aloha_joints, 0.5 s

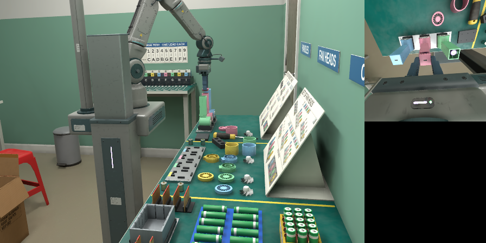R joints 34 20 -14 120 8 40 37, 349 -302 1009, 0 0 -100, -100 1 0, 30. Torso joints 582. Base. Camera -1434 -548 1285, 95 20 -24, 20 -98 -4
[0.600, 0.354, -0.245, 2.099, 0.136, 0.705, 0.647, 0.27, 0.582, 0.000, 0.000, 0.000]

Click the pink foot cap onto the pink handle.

[0.607, 0.412, -0.233, 2.109, 0.155, 0.642, 0.631, 0.00, 0.581, 0.000, 0.000, 0.000]
